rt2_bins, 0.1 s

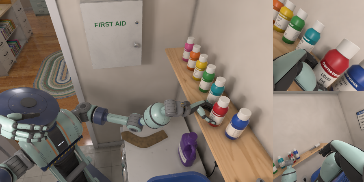R 275 -46 1645, 31 82 -48, 95 -21 25, 96, tips 15 -12 123, 21 106 124, 4 106 125, -13 107 122. L 745 491 1487, 93 10 -35, 11 -99 0, 51, tips 15 -12 125, 21 -78 125, 5 -78 125, -12 -78 122. Camera 773 -145 2161, -44 57 -70, 80 61 0

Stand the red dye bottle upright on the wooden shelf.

0 128 128 128 128 128 128 0 128 128 128 128 128 128 128 128 128 128 128 128 128 128 128 128 128 128 118 128 128 128 128 128 128 128 128 128 128 128 128
